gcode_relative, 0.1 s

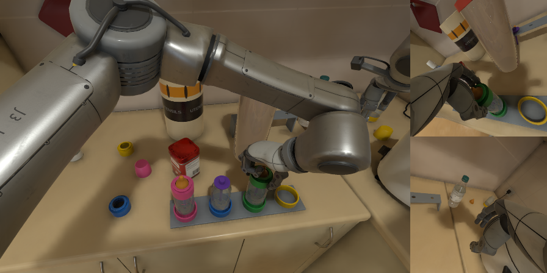R 513 -496 224, 0 0 -100, 70 -71 0, 45, tips 14 20 134, 26 81 136, 7 82 135, -11 44 71. L 419 -194 132, 0 0 -100, -85 -53 0, 47, tips 13 -18 133, 26 -82 135, 7 -80 134, -11 -44 69. Base. Head -8 42. Camera 136 -15 546, 73 -10 -67, -14 -99 0

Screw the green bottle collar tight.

T1 G91 G1 X0.0 Y0.0 Z0.0 A0.0 B0.0 C0.0 S45.3
T2 G91 G1 X-0.3 Y0.1 Z-0.7 A0.1 B0.0 C-9.8 S32.4
T2 M100 (ring) 0.0 0.4 -1.0
